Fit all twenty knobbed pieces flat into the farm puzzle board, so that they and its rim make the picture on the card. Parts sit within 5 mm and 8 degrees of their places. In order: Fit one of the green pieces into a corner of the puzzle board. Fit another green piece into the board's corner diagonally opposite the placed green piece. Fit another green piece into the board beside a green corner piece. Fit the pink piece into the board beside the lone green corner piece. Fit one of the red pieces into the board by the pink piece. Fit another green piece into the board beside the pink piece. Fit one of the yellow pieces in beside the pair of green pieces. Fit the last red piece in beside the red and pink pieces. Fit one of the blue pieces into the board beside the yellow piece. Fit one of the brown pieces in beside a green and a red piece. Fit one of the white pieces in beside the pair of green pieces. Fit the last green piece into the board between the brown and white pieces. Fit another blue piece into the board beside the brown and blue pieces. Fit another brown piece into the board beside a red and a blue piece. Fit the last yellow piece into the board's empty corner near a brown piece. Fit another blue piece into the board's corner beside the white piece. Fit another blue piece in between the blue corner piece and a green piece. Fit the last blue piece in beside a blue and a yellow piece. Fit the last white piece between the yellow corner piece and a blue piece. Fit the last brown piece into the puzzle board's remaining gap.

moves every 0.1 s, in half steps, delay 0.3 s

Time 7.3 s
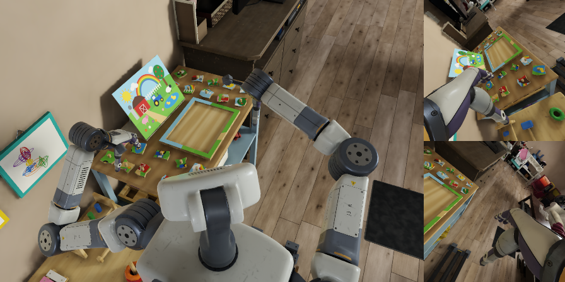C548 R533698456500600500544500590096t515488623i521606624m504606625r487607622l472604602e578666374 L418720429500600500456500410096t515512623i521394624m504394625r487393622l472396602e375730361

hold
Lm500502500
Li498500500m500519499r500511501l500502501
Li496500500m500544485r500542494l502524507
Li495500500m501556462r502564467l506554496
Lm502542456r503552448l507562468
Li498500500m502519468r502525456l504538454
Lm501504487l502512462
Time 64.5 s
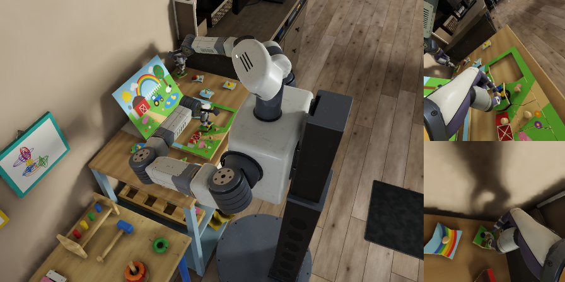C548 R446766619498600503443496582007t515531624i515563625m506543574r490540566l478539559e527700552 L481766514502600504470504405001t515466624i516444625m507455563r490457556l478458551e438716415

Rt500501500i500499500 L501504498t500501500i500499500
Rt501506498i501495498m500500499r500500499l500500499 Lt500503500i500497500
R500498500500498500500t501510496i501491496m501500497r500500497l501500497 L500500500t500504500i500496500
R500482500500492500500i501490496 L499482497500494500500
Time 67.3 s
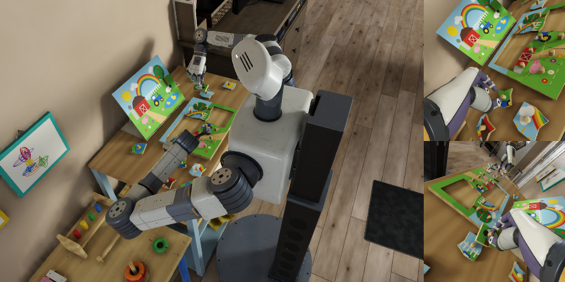C548 R475756569498600496471496404000t515537624i516559625m507546563r489543556l478541551e548700555 L455763464498600503557504418008t515470624i515437625m506456574r490460566l478461560e426722371

R536502437499428497500e497494501
R535500439498428499500
R534500438498426499500
R534500441498428499500t502510496
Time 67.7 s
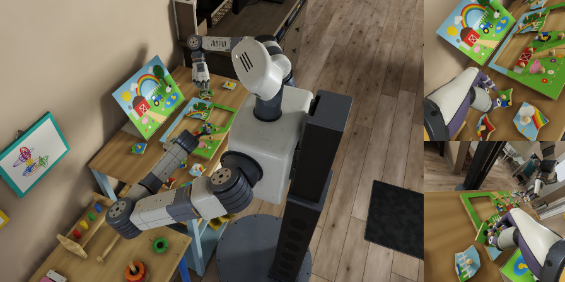C548 R482757557500600496519496402000t515537624i516559625m507546563r489543556l478541551e547700555 L455763464498600503557504418008t515470624i515437625m506456574r490460566l478461560e426722371

R531504444501430498500
R527514453501438498500e491496500
R520528463499446497500e487494500
R514538476498462499500e485498499
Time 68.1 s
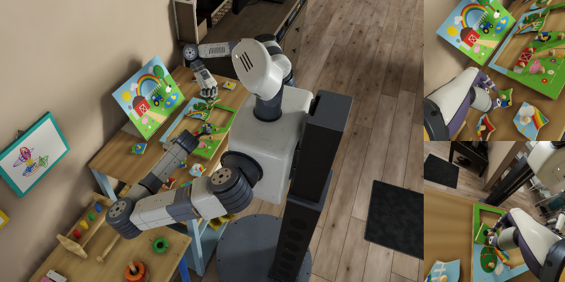C548 R489757545502600497563496423000t515537624i516559625m507546563r489543556l478541551e547700555 L455763464498600503557504418008t515470624i515437625m506456574r490460566l478461560e426722371

R507540486498476499500
R503528495500490500500
hold
hold
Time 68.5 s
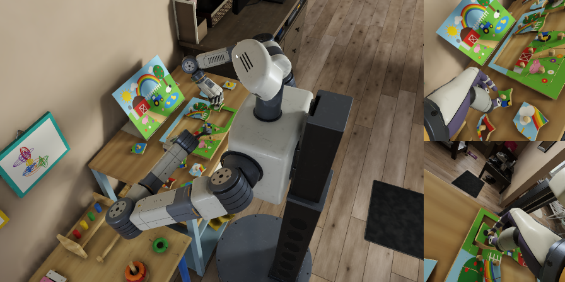C548 R493761538504600498587496451000t516537624i516559625m507546563r489543556l478541551e546699555 L455763464498600503557504418008t515470624i515437625m506456574r490460566l478461560e426722371

hold
hold
hold
hold
R497504501500502500500 L501512498
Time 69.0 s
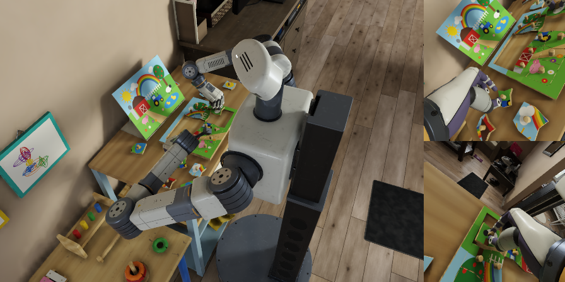C548 R493765537504600498589496455000t516537624i516559625m507546563r489543556l478541551e545700555 L455763464498600503557504418008t515470624i515437625m506456574r490460566l478461560e426722371

R496508500 L503526499t500498501i500502500
R496514500 L503536499t501497500i501504499l501500499
R497516501 L500536500t500497500i500505500l501500500
R498514504 L500528500t500495500i500504500
R497510505t502508498i501492498 L500518500i500503500
R498506504t500503499i500497499 Lt500501500i501505500
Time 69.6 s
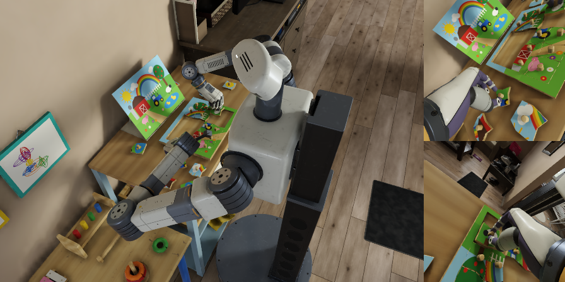C548 R493766537504600498589496454000t516537624i516559625m507546563r489543556l478541551e544701554 L456767464498600503557504418005t515468624i516439625m506456574r490460566l479461559e427725370

R499506502t500499500i500501500 Lt500498499i500504499
Rt500497500i500503500 Lt501493497i501508497m500500498r500499498l500500498
R499498502500502500500t501497500i500503500 L499498502t501487496i501510496m500500497r500500497
R499482502500508500500 L501482503500504500500l501500497e491484505
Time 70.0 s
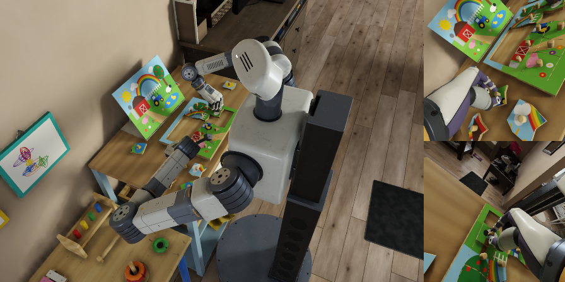C548 R492768538504600498589496454001t516536624i516560625m507546563r489543556l478541551e543702554 L456770464498600503557504418003t515467625i516442626m506456574r490460566l479461560e428726369

R500464504500516500500t500497500m500500502r500499502l500499501 L503462508500508500500i502510497m500500497r500500497l501500497
R496454514500530500500m500498504r500498504l500499504 L515448525500516500500m500500497r500500497
R492456527500544500500t499498500i499501500m500498508r501496505l501498506 L526446548500524500500m500500497r500500497l500500498
R487472542500554500500t499498500m500499504r500498506 L540452579500530500500m500500497r500500497l500500498
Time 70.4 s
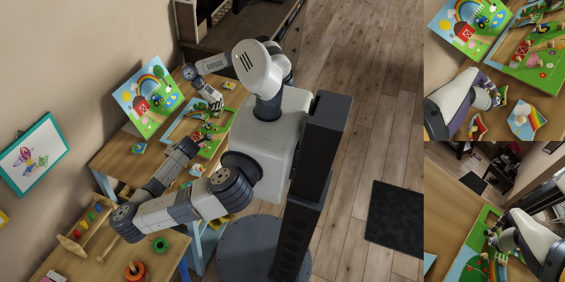C548 R492767538504600498587496451006t516533624i516563625m507546563r489543556l478541551e544701554 L456769464498600503556504417001t515465624i516443625m506456571r490460563l479461557e427724370

R484490557500560500500m500500502r500500504l501500502 L551464602500532500500e506474605
R480500566500564500500m500500502r500501503l500500502 L561478619500534500500t502490497i501510496m500500497r500499497l500499498e517478619
R480502570500566500500r500500502 L565490626500534500500e529482620
R478500569502564501500r500500502l500500502 L568498627500534500500m500500497l500499498e542492617
